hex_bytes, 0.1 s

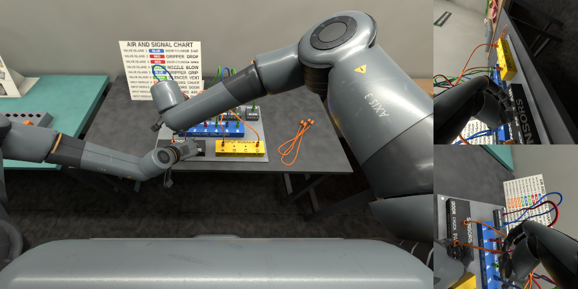R -102 498 438, 47 88 11, -52 18 83, 0, tips 18 36 108, 24 52 110, 6 45 63, -14 43 56. L -126 627 374, -24 78 57, -92 0 -38, 10, tips 17 -34 124, 25 -60 125, 6 -60 125, -14 -61 121. Base. Head 0 57. Camera 714, 0 84 54, 100 0 0

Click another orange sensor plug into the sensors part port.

800800800800800800FFD800800800800800800800800800800800800800800800800800800FE78008008007FD8217FB8007F37FC80881D801800800800800800
